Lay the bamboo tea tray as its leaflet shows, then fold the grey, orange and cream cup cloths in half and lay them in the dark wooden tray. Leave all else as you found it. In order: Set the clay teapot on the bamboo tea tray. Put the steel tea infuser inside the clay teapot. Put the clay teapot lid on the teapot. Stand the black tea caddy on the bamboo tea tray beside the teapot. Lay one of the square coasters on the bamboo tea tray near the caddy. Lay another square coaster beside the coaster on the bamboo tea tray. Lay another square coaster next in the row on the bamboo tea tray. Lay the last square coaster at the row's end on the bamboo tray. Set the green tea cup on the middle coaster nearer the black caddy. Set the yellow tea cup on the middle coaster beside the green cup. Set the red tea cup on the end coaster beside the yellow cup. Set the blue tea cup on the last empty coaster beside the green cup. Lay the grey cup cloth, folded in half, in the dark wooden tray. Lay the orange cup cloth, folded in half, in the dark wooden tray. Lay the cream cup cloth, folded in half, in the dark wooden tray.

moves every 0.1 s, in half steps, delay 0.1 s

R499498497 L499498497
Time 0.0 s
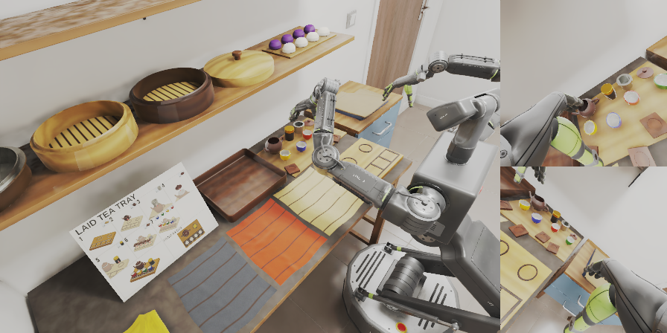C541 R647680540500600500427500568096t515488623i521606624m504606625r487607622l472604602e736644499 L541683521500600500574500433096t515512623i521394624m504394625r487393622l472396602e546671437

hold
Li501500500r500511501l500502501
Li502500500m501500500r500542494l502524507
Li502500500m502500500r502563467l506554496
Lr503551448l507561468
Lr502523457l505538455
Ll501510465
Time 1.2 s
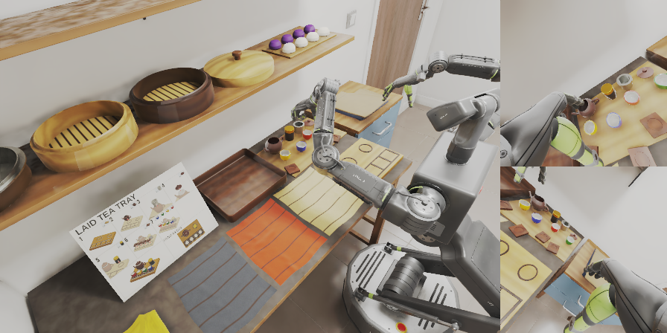C541 R647680540500600500427500568096t515488623i521606624m504606625r487607622l472604602e736644499 L541684521500600500574500433096t515512623i523394624m506394625r490460569l479461561e546671437

L466528504500504500500r500500498
L458536506500506500500
L448546507500506500500
L444548510
L442548513501502498500
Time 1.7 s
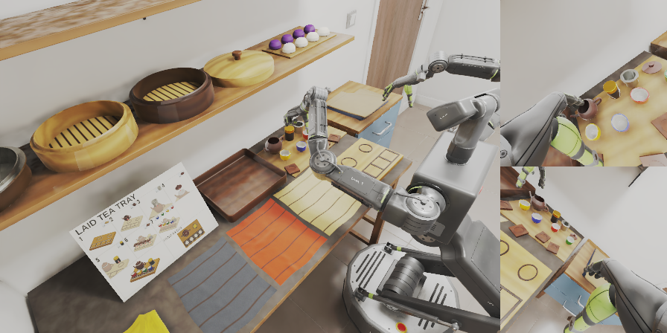C541 R647680540500600500427500568096t515488623i521606624m504606625r487607622l472604602e736644499 L531693523500600500571500430096t515512623i523394624m506394625r490460566l479461560e544676435

L445540515
L454534513
L465524510
L475516507
L486508504
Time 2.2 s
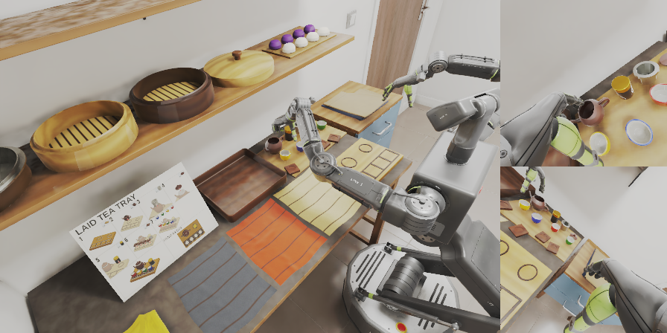C541 R647680540500600500427500568096t515488623i521606624m504606625r487607622l472604602e736644499 L517704527501600499570499429096t515512623i523394624m506394625r490460566l479461560e546680438

L494502499
hold
hold
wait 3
L499494497
hold
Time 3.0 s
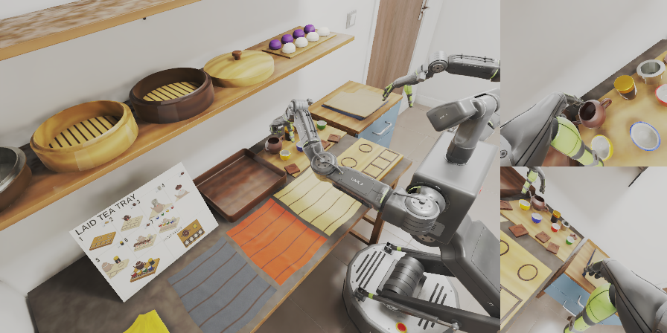C541 R647680540500600500427500568096t515488623i521606624m504606625r487607622l472604602e736644499 L516705528501600500570500429096t515512623i523394624m506394625r490460566l479461560e547680438

hold
hold
B505500500
B517500500
B529500500
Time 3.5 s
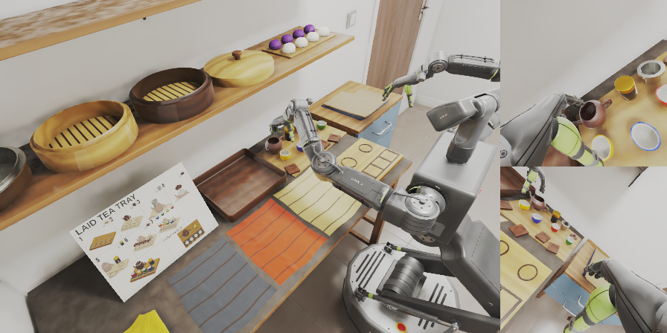C541 R647680540500600500427500568096t515488623i521606624m504606625r487607622l472604602e736644499 L515705528500600500570500429096t515512623i523394624m506394625r490460566l479461560e546680439

B533500500
B528500500
B514500500
hold
hold
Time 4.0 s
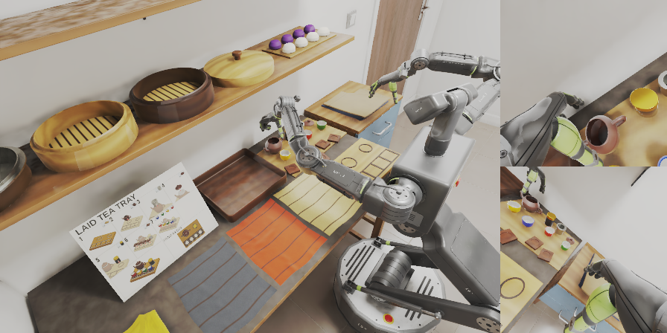C541 R635681551501600499427501568096t515488623i521606624m504606625r487607622l472604602e726644509 L503707539501600499570499429096t515512623i523394624m506394625r490460566l479461560e536680448

hold
hold
hold
hold
hold
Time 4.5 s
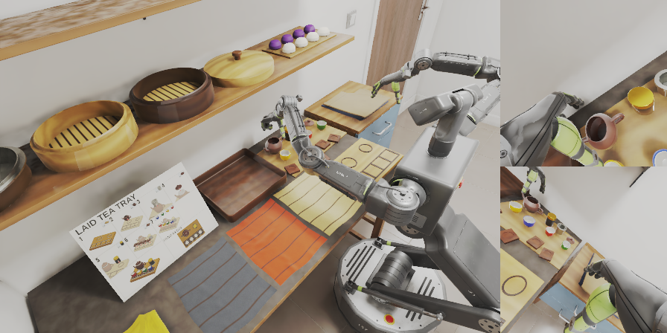C541 R637680549500600500427500568096t515488623i521606624m504606625r487607622l472604602e726644508 L505705537501600500570499429096t515512623i523394624m506394625r490460566l479461560e537680448

hold
hold
L499504497500496500500
L499512497500490500500
L501518498500484500500
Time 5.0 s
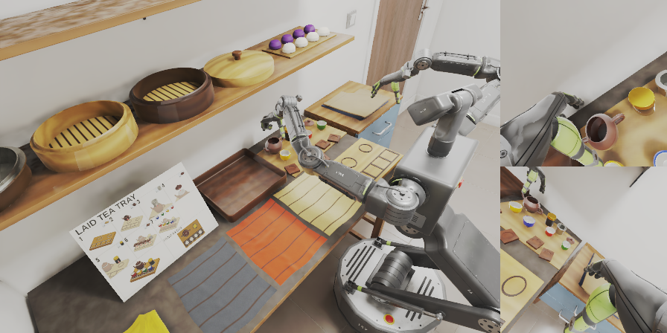C541 R637680549500600500427500568096t515488623i521606624m504606625r487607622l472604602e726644508 L505705537501600500571500430096t515512623i523394624m506394625r490460566l479461560e537680448

L501522498500480500500
L499528497500476500500
L499532497501474503500
L499538497501482503500
L501544498500490500500
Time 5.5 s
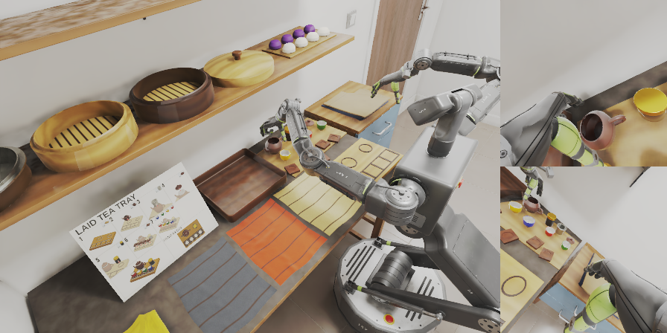C541 R637680549500600500427500568096t515488623i521606624m504606625r487607622l472604602e726644508 L505713537500600500584500445096t515512623i523394624m506394625r490460566l479461560e538683450

L499544497
L499540497
L499534497
L501524498
L501510498
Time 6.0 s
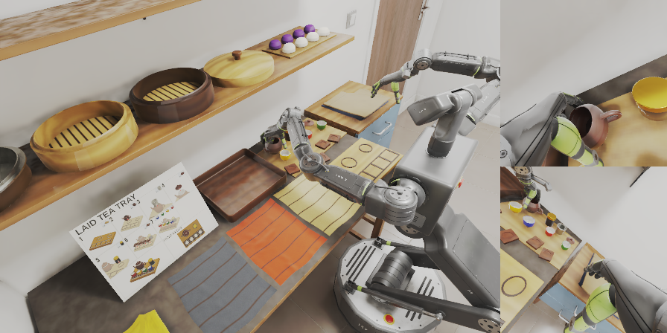C541 R637680549500600500427500568096t515488623i521606624m504606625r487607622l472604602e726644508 L505725538500600500586500449096t515512623i523394624m506394625r490460566l479461560e538690449

hold
hold
L499500497t500495501i501504501m500505500
L501498498t500494502i500506502m500503501
L501496498t500485504i500510503m500509501r500499498l500500498
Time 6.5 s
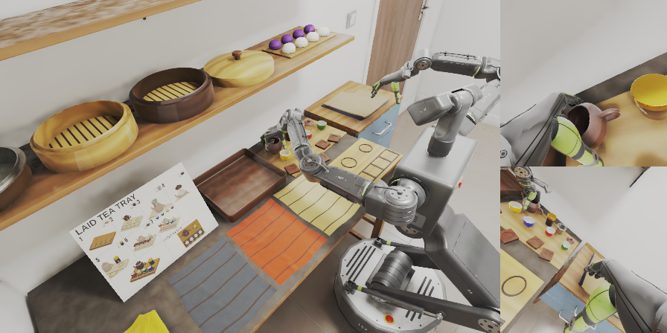C541 R637680549500600500427500568096t515488623i521606624m504606625r487607622l472604602e726644508 L505725538500600500586500449096t515509624i524397625m506396625r490460566l479461560e538690449

Lt500499500i500502500m500502500r500500501l500501500
L500498496i500500499r500500501l500500501
Lt500504499i500496499l500500501
Lt500496501i500498499m500502500r500500499l500499499
Lt500489502i500501500m500506500r500500497l501500497
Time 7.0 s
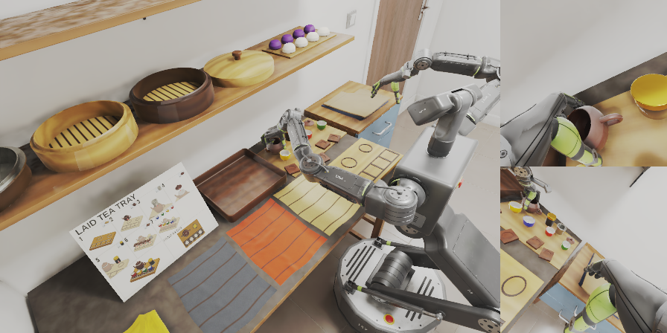C541 R637680549500600500427500568096t515488623i521606624m504606625r487607622l472604602e726644508 L505725537500600500586500449092t515507624i523400626m506399626r490460566l479461560e538690449

Lt500481502i500506501m500510500l501500497
Lt500478502i500508502m500510500r500500497
Lt501479502r500500497l501500497
Lt502478500i499510501m500508499
Lr500500497
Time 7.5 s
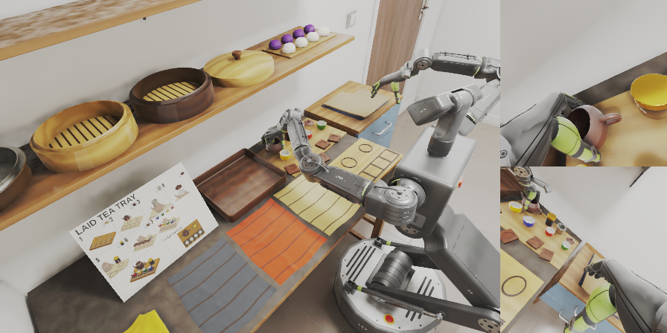C541 R637680549500600500427500568096t515488623i521606624m504606625r487607622l472604602e726644508 L505725537500600500586500449081t515500626i524403627m506406626r490460562l479461556e538690449

Lt501480500m500509499r500500497l500500498
Lm500510500l500500498
hold
L501494498i499507501r500499498l500499498
L501484498
L499470497
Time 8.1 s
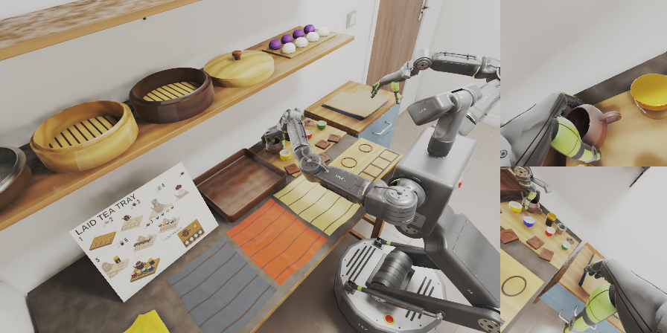C541 R637680549500600500427500568096t515488623i521606624m504606625r487607622l472604602e726644508 L505725537500600500586500449079t516499625i523405627m506406625r490460558l479460553e538690449

L499454497t499481501r500499499l500499499
L504440498
L519434490
L536436481r499499499l500499500e487474486
L556456470e476488477
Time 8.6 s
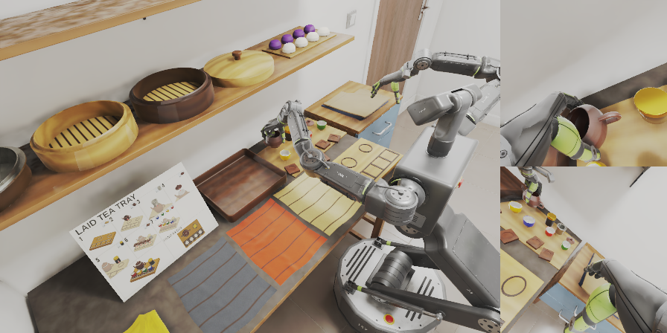C541 R637680549500600500427500568096t515488623i521606624m504606625r487607622l472604602e726644508 L507713537500600500586500449079t515499626i523405627m506405625r490459557l478459551e538684450

L572478463
L580494460500502500500
L582496461
L582496461e485492482
L582496461e486468480
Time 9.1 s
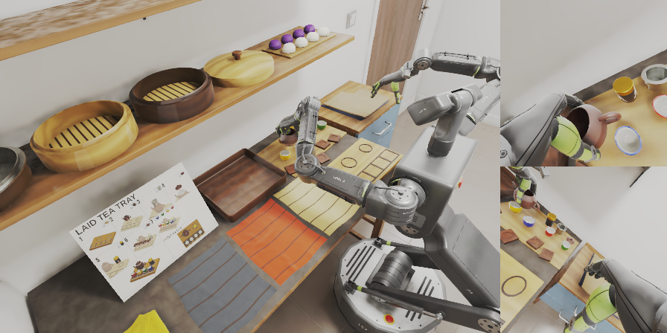C541 R637680549500600500427500568096t515488623i521606624m504606625r487607622l472604602e726644508 L526707528499600501586501448079t515499626i523405627m506405625r490458556l478458551e532686443

L581496459e491454488
L583496460498502499500e496448491
L582496461e500440491
L582498461e507436495
L582496461e514430499
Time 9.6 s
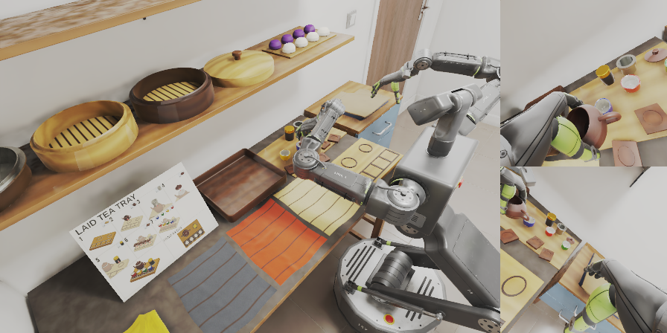C541 R637680549500600500427500568096t515488623i521606624m504606625r487607622l472604602e726644508 L548707518499600501585501448079t515499626i523405627m506405625r490458556l478458551e530674439

L582496461499502497500e521430503
L580496460e528436507
L579498462e532450513
L578498464e537452516
L574502464e539456517
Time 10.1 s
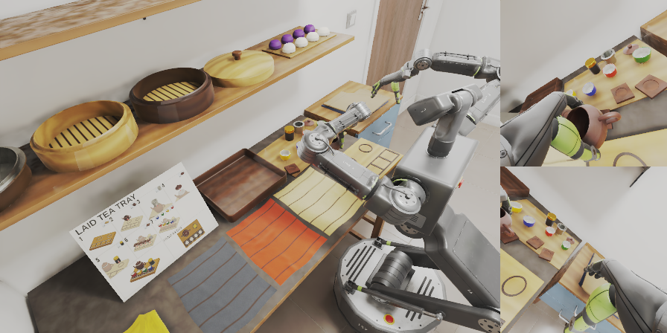C541 R637680549500600500427500568096t515488623i521606624m504606625r487607622l472604602e726644508 L571707507500600501585501447079t515499626i523405627m506405625r490458556l478458551e536657440

L564508468e534476521
L552512474498502499500e528492523
L539514481e526486515
L524510486e526476508
L511504493e517482503
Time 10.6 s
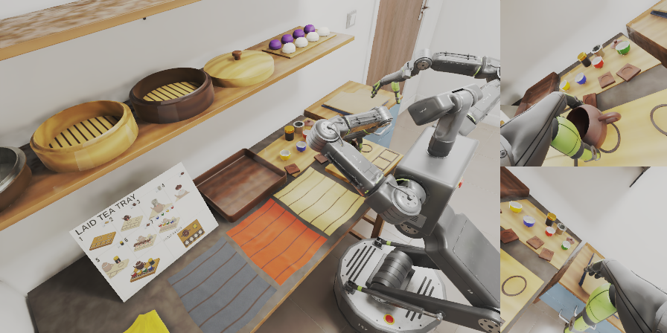C541 R637680549500600500427500568096t515488623i521606624m504606625r487607622l472604602e726644508 L587710500500600500584500446079t515499626i523405627m506405625r490458556l478458551e544650445

hold
hold
hold
hold
hold
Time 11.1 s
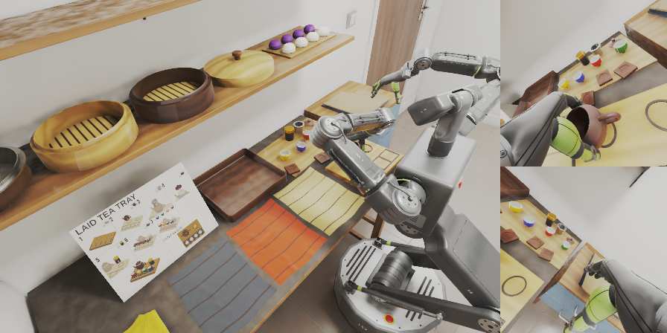C541 R637680549500600500427500568096t515488623i521606624m504606625r487607622l472604602e726644508 L589711499500600500584500446079t515499626i523405627m506405625r490458556l478458551e546648445

L498498499
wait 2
L500506500
L500516500
L500524500
L502526501
L502524501
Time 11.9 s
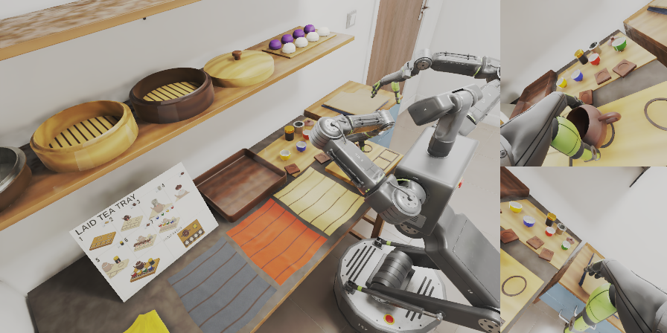C541 R637680549500600500427500568096t515488623i521606624m504606625r487607622l472604602e726644508 L589714499500600500584500446079t515499626i523405627m506405625r490458556l478458551e546649446

L500518500e499520511
L500508500e498518508
hold
hold
hold
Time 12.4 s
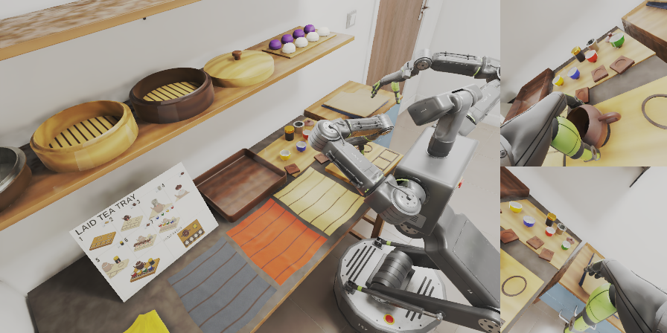C541 R637680549500600500427500568096t515488623i521606624m504606625r487607622l472604602e726644508 L589719500500600500584500446079t515499626i523405627m506405625r490458556l478458551e546653448

L498498499
L498502499
L498504499
L499504497
L499504497
L498504499e497514505
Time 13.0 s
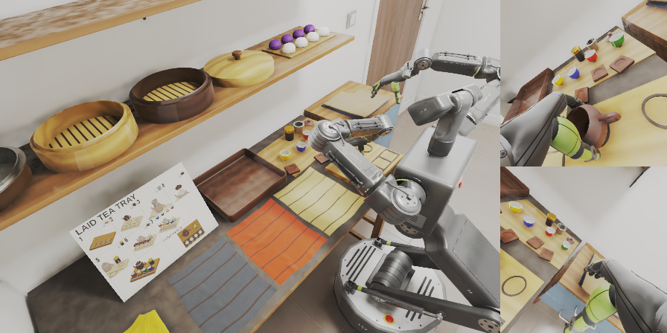C541 R637680549500600500427500568096t515488623i521606624m504606625r487607622l472604602e726644508 L589720500500600500584500446079t515499626i523405627m506405625r490458556l478458551e546654448

L498504499e496520507
L498504499e496522507
L498502499e497518505
L499504497
L499506497
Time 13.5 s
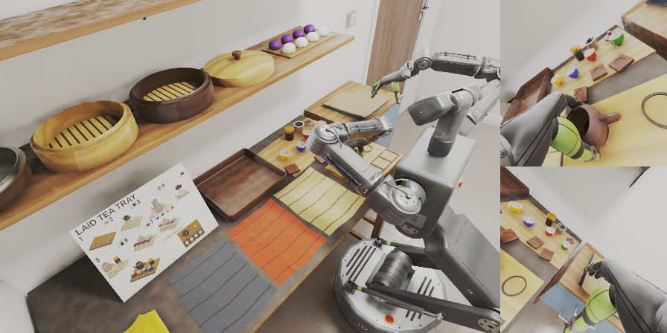C541 R637680549500600500427500568096t515488623i521606624m504606625r487607622l472604602e726644508 L589721500500600500584500446079t515499626i523405627m506405625r490458556l478458551e544658450

L498498499
hold
L499498497
L499498497
Lt501482500m500511500r500499500
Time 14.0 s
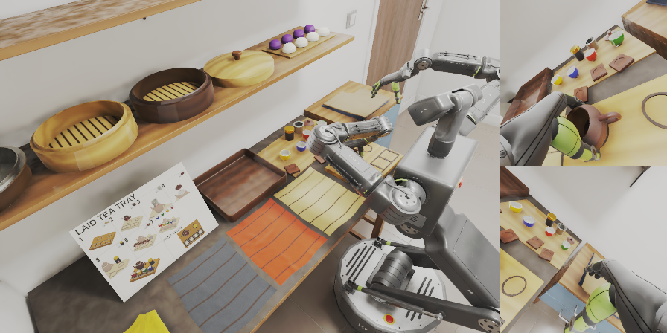C541 R637680549500600500427500568096t515488623i521606624m504606625r487607622l472604602e726644508 L589721500500600500584500446079t515499626i523405627m506405625r490458556l478458551e544659450

hold
Lt500487501i500505501m500508500
Lt500496500i500501500m500502500
Lt500501500i500499500m500498500r500501500
Lt500503500i500497500m500496500
Lt500505500i500495499m500493500
Lt500509498i500493498m500490500r500500503l500500503
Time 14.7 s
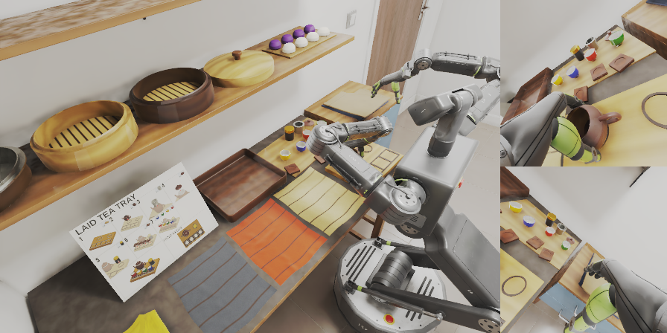C541 R637680549500600500427500568096t515488623i521606624m504606625r487607622l472604602e726644508 L589721500500600500584500446084t515501625i524402627m506403626r490458556l478458551e544659449

Lt500508498i500493498r500501504l501502505
Li500491497r500501508l501503504
Lt500503499i500496498l501502504
Ll500500503
Li500501501r500500502l500500503
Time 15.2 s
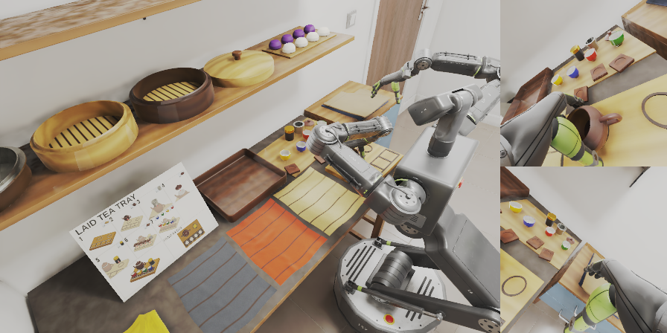C541 R637680549500600500427500568096t515488623i521606624m504606625r487607622l472604602e726644508 L589721500500600500584500446096t515511623i524393624m506394626r490460564l479461556e544659449

Lt500501500
hold
hold
hold
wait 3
L499488497
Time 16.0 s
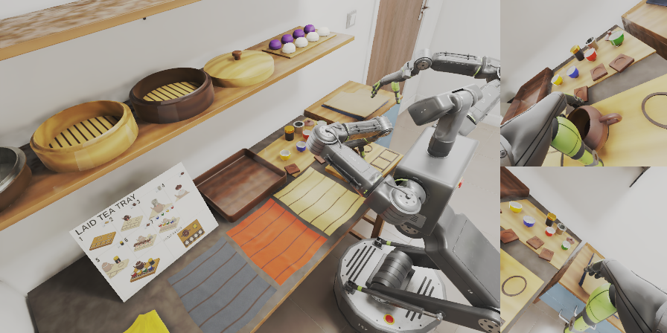C541 R637680549500600500427500568096t515488623i521606624m504606625r487607622l472604602e726644508 L589721500500600500584500446096t515512623i524394624m506394626r490460566l478461559e544659449

L499476497
L498462499
L497450498
L490440494m501500500e503448474
L477436487500504500500e494440458
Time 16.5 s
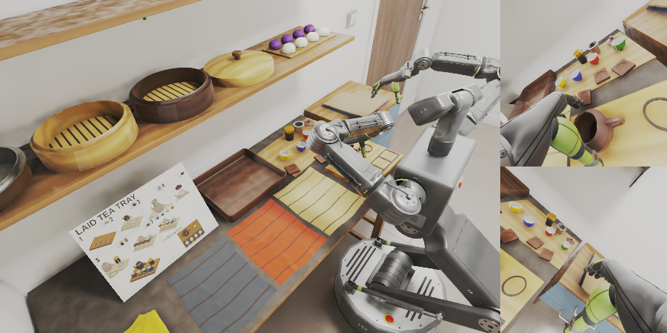C541 R637680549500600500427500568096t515488623i521606624m504606625r487607622l472604602e726644508 L589714500500600500584500446096t515512623i524394624m506394626r490460566l478461559e544655448

L456452473500512500500e466468442
L435476461500518500500e440496427
L424490455501520498500
L424496455501520498500
L424496455500518500500
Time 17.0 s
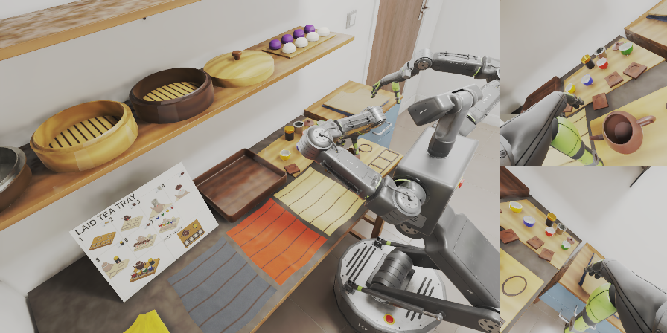C541 R637680549500600500427500568096t515488623i521606624m504606625r487607622l472604602e726644508 L576703492500600500577500437096t515512623i524394624m507394626r490460566l478461559e533648430

L426496456499518502500
L426496456500520500500
L424494455500520500500
L424494455500518500500
L427496454500518500500
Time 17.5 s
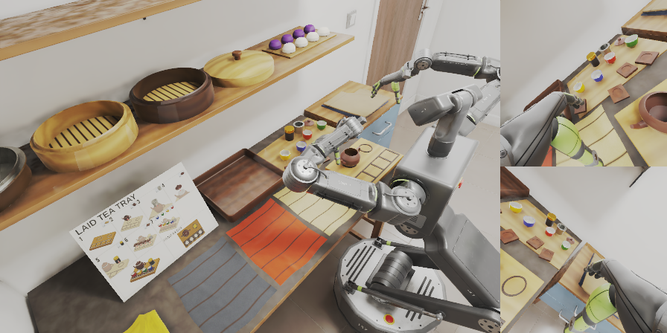C541 R637680549500600500427500568096t515488623i521606624m504606625r487607622l472604602e726645508 L555702480500600501564500424096t515512623i524394624m507394626r490460566l478461559e519657403

L428496457500518500500
L433496460500518500500
L442494465500516500500
L452496471500512500500
L463498479499510502500
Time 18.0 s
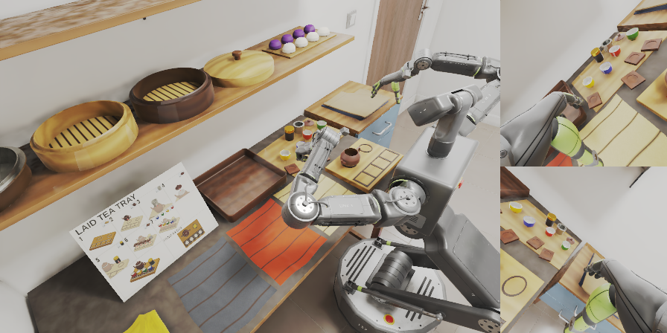C541 R637680549500600500427500568096t515488623i521606624m504606625r487607622l472604602e726645508 L536701469501600501551500414096t515512623i524394624m507394626r490460566l478461559e516667378

L476498486499506502500
L488498493
hold
hold
hold
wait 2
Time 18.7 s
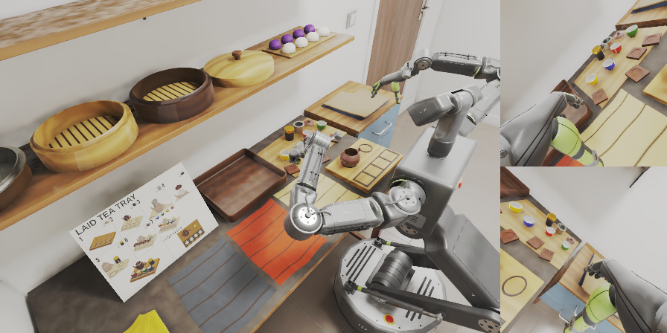C541 R637680549500600500427500568096t515488623i521606624m504606625r487607622l472604602e726645508 L530701466500600501547501412096t515512623i524394624m507394626r490460566l478461559e517669372

L500500500
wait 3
Ri501500500r500492501l500499501
Ri502500500m501500500r500462496l502480507
Rm502500500r502437471l505448498
Ri502500500m502500500r502447450l507438471
Rr502474452l505459452
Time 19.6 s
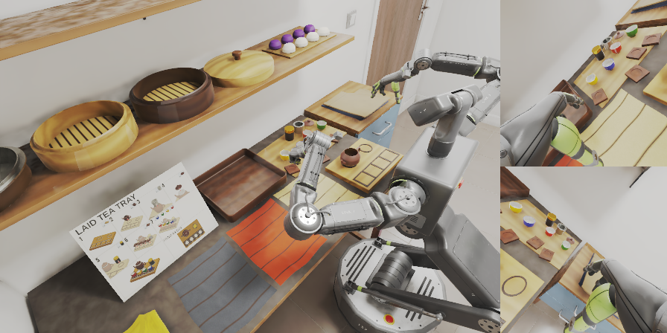C541 R637680549500600500427500568096t515488623i523606624m505606625r488552606l475565607e726645508 L530701466500600500547501412096t515512623i524394624m507394626r490460566l478461559e517669372

Rr501496473l502487464
Rl500500483
Rr500500497
Rl500501497
R500498504499500502500r500500499l501500498
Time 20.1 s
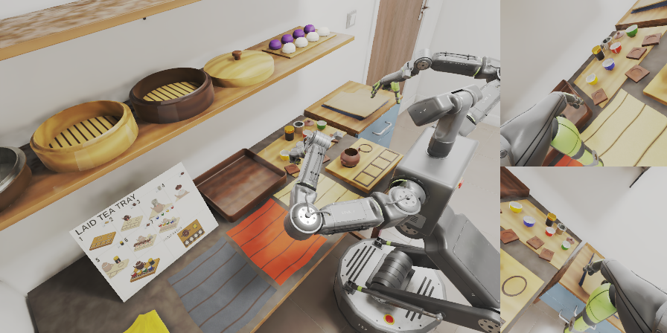C541 R637680549500600500427500568096t515488623i524605624m506606625r490540567l478538561e726645508 L530701466500600500547501412096t515512623i524394624m507394626r490460566l478461559e517669372

R500498512500502504500l501500499
R503498520498502508500e506524515
R502498529497504510500e507536525
R503502536496504511500e507544529
R500504544497504514500e505552532
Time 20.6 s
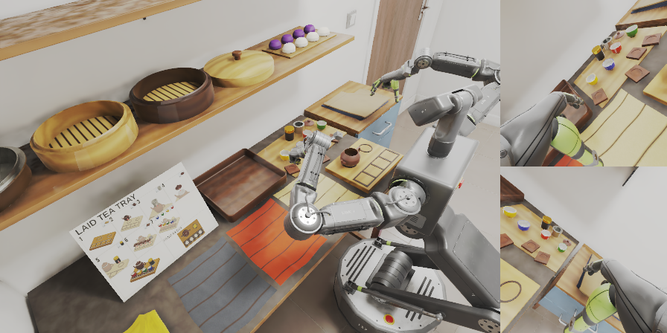C541 R638680554494600498429497570096t515488623i524605624m506606625r490540566l479539560e727649511 L530701466500600501547501412096t515512623i524394624m507394626r490460566l478461559e517669372

R497508549496506516500e503560536
R494514552494506515500e494566543
R487520555491504516500e487572548
R476528558491502516500e475572552
R466534556490502513500e464572555
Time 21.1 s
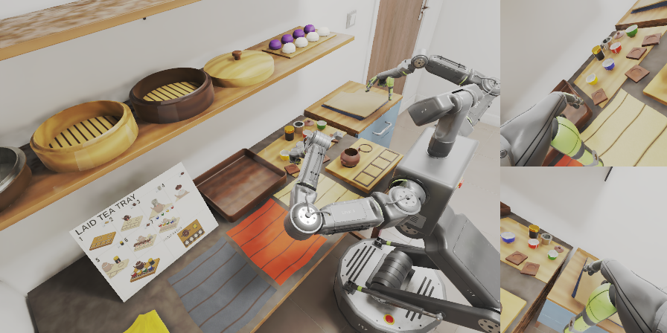C541 R635685568478597492432491573096t515488623i524605624m506606625r490540566l479539560e726667522 L531701466500600501547501412096t515512623i524394624m507394626r490460566l478461559e517669372

R454538552490500510500e451572557
R441542547491498508500e440570558
R427544539493496505500e429562556 Le500498500
R413542531495494502500e417550554
R401536520497492498500e408542549
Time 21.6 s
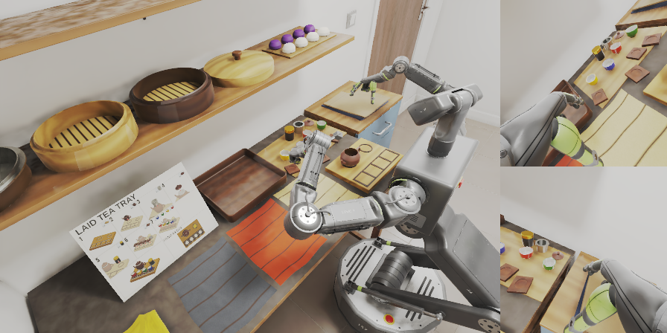C541 R619697581471594482431493572096t515488623i524605624m506606625r490540566l479539560e712686538 L530701466500600500547501412096t515512623i524394624m507394626r490460566l478461559e517669372

R393532511498492496500e399530544
R388526499499490493500e397520536
R387520489503488490500e394508529
R388512483509488489500e396496521
R394502477511488488500e398490514 L501498498
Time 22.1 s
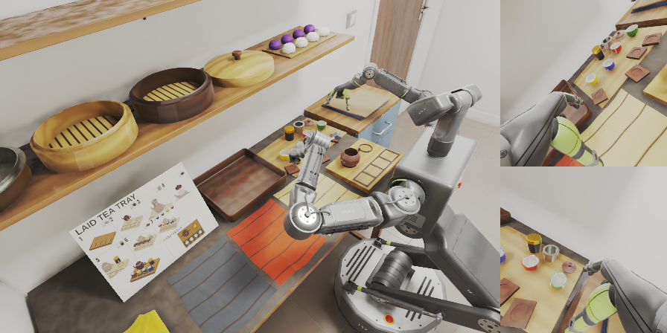C541 R589705582480596479424499565096t515488623i524605624m506606625r490540566l479539560e684693550 L530701466500600500547500412096t515512623i524394624m507394626r490460566l478461559e517669372

R401496472513490489500e402486507
R409492469513490489500e410482500
R421488469515492490500e421472497
R432486470515492490500
R442484472515494490500
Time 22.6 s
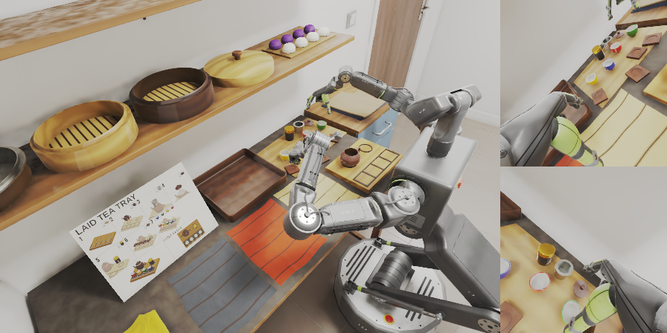C541 R564704576493599489418500557096t515488623i524605624m506606625r490540566l479539560e658688551 L530701466500600500547500412096t515512623i524394624m507394626r490460566l478461559e517669372

R452486475514494492500
R463486479512496495500
R476490486508498498500
R487492490505498498500
R496496495
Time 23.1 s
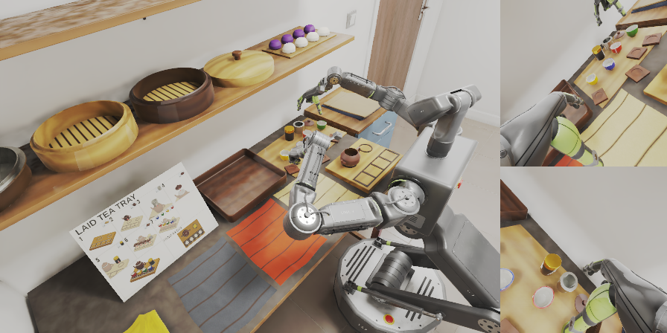C541 R553701571500600499416500554096t515488623i524605624m506606625r490540566l479539560e644683549 L530701466500600500547501412096t515512623i524394624m507394626r490460566l478461559e517669372

hold
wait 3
R503496499
R504496498
hold
hold
